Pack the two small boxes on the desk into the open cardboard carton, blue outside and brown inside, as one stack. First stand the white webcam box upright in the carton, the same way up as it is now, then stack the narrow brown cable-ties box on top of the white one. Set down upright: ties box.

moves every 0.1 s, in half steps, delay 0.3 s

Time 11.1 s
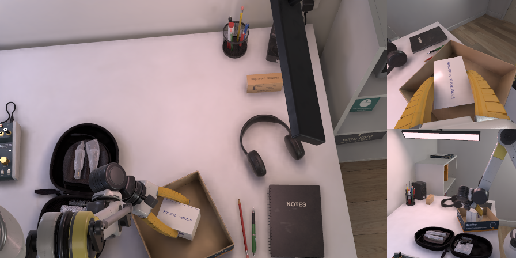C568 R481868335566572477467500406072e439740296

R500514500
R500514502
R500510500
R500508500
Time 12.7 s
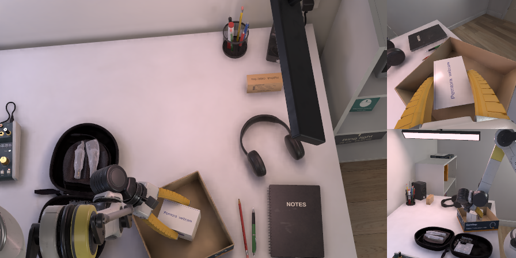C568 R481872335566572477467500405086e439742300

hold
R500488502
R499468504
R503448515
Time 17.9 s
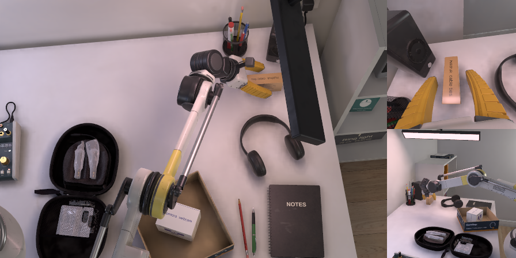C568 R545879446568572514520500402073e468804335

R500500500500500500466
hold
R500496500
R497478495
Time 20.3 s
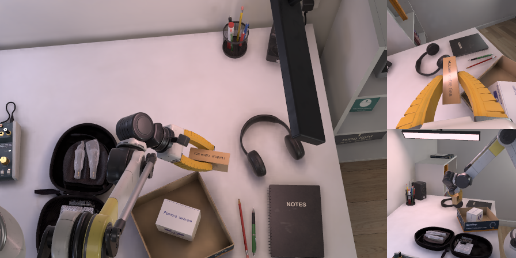C568 R500851370570571493489501401033e446740296

R442494408498510500500
R451498417498508500500
R458504431498506502500
R470512454
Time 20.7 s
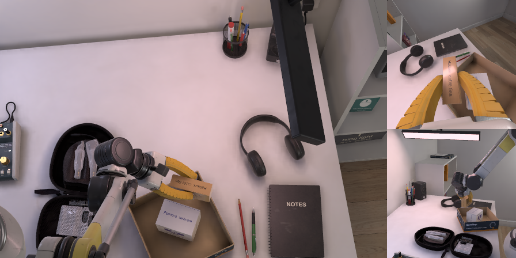C568 R488849350569572488481501402033e441733284

R479516470
R490512486
R496504497500502500500
hold
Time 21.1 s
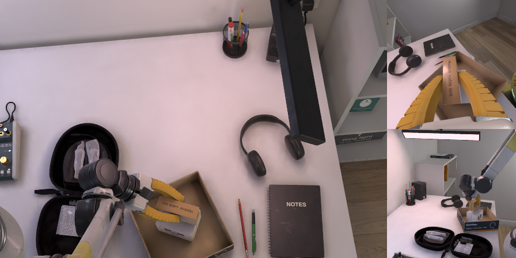C568 R480851336568571485479501402033e438731276

hold
R500506500
R500514500
R500516502
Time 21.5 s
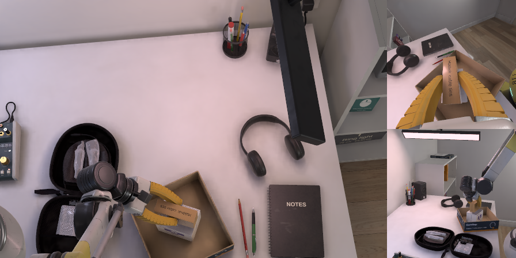C568 R479852335568571485478500403033e438731277

R500512502
R500508500
R500504500
hold
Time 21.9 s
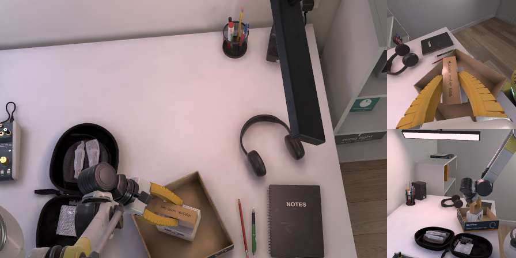C568 R479855335568571485478501403033e438732279

R500502500
hold
hold
R500502500500500500540
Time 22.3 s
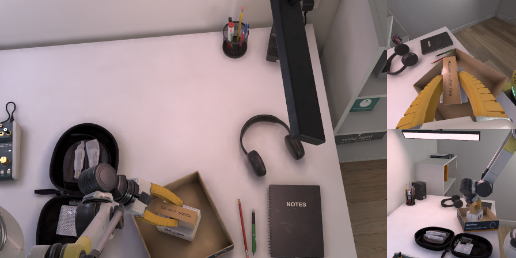C568 R479855335568571485477501403033e438732280

R500502500500500500540
R500502500500498502540
R500500500500498502540
R500500500500500500540
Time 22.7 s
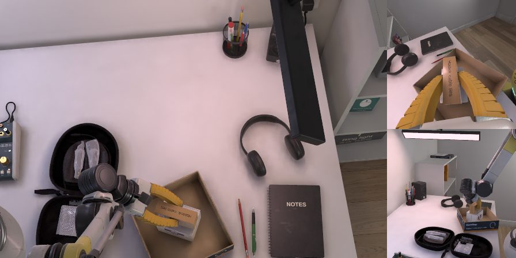C568 R479855335568571485477501403033e438732281

R500500500500500500540
R500500500500500500538
hold
hold
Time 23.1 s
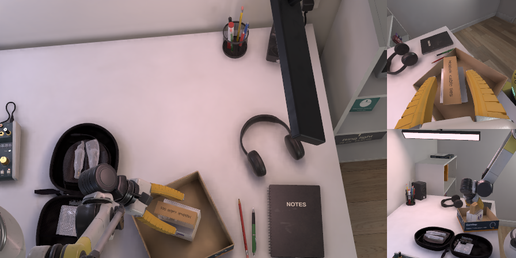C568 R479856335568572485478501402073e438732280

hold
hold
hold
R498498500
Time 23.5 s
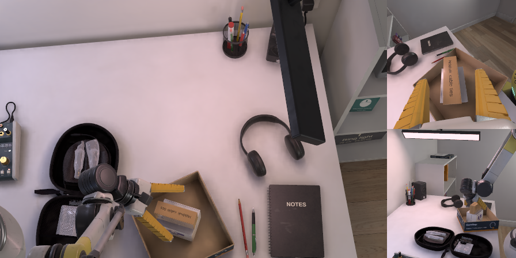C568 R479855335568572485478501402111e438732280

R494482501
R487462504
R477440506
R468426508
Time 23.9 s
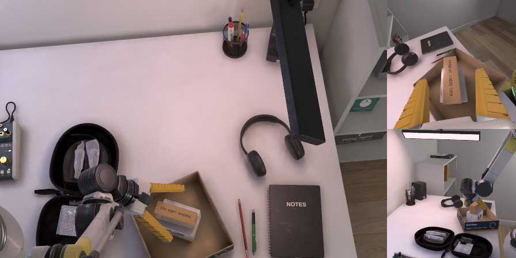C568 R479855335568572485478501402111e438732280

R460422509
R455424510
R457434510
R462444509
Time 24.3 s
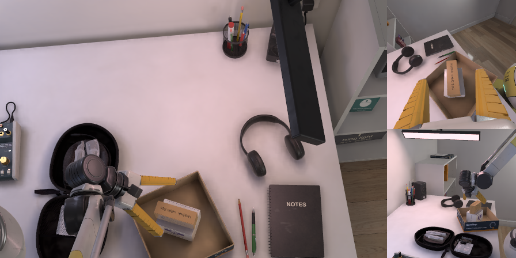C568 R473841337568572485478501403111e438729268

R470460507
R478472506
R489486504
hold
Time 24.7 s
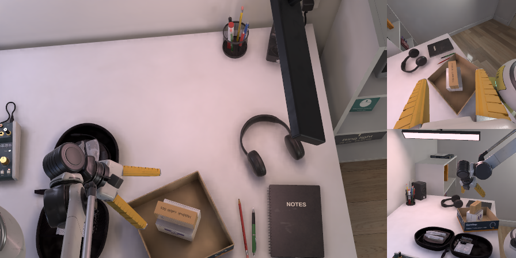C568 R464828339568572485478501402111e438727258

R500500500
hold
hold
hold
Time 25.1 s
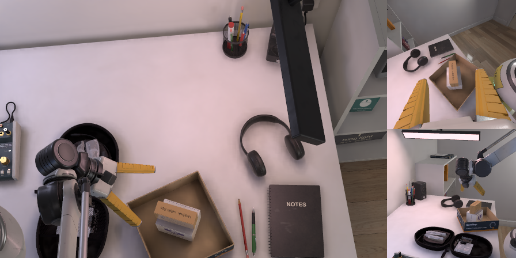C568 R462825339568572485478501402111e438727257

hold
hold
hold
hold
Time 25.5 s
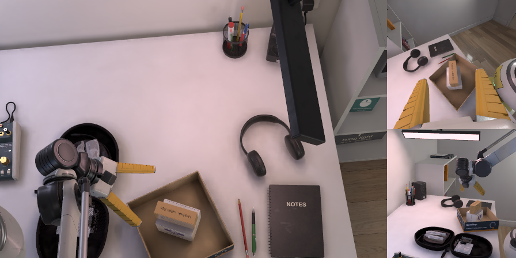C568 R462825339568572485478501402111e438727257

hold
hold
hold
hold
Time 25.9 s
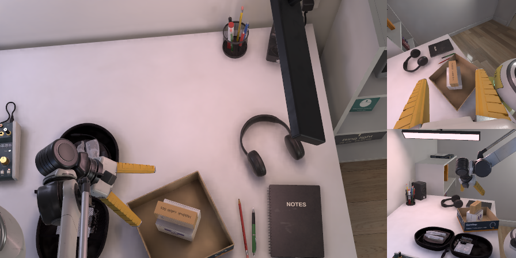C568 R462825339568572485478501402111e438727257

hold
hold
hold
hold
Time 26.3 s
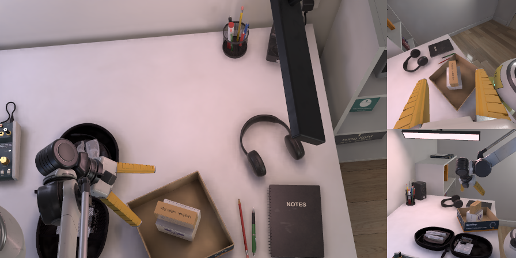C568 R462825339568572485478501402111e438727257

done
